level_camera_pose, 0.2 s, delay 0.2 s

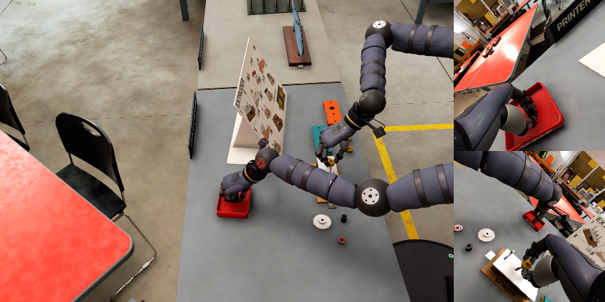R 257 963 918, -1 100 -3, -99 -2 -17, 13, tips 14 31 124, 23 59 125, 5 59 125, -10 43 56, -22 42 51. L -47 1065 872, 0 100 0, 99 0 -12, 13, tips 15 -32 124, 23 -60 125, 6 -60 125, -10 -43 56, -22 -42 50. Base. Camera 1923, -5 70 71, 100 7 0
R564741480499600497401498483013t500500500i500500500m500500500r500500500l500500500 L488766468500600500599500488013t500500500i500500500m500500500r500500500l500500500 B500500500

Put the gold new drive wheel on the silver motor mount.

R564743480499600497401498483000t501512497i499492497m500496498l501499501 L488766468500600500599500488000t500486496i499508497m500506497
